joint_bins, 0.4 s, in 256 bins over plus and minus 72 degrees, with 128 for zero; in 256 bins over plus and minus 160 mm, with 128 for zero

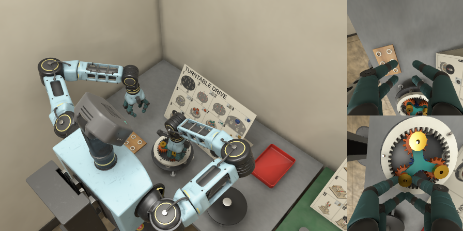R joints 100 13 -111 107 -87 70 -105, 365 15 109, 0 0 -100, 96 29 0, 20, tips 18 -18 130, 19 18 130, -19 5 126, -19 -5 126. L joints 115 75 -122 123 91 -80 -149, 393 299 150, 0 0 -100, 97 -26 0, 29, tips 18 22 131, 19 -23 131, -19 -22 131, -19 22 131. Torso joints 672. Base. Camera -137 -506 1310, 42 45 -79, 69 -72 -4

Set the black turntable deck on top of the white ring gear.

131 126 127 132 128 125 218 12 128 128 128 128 128 128 128 128 128 128 128 128 128 128 128 128 128 128 128 65 128 128 128 128 128 128 128 128 128 128 128 128 128 128 128 128
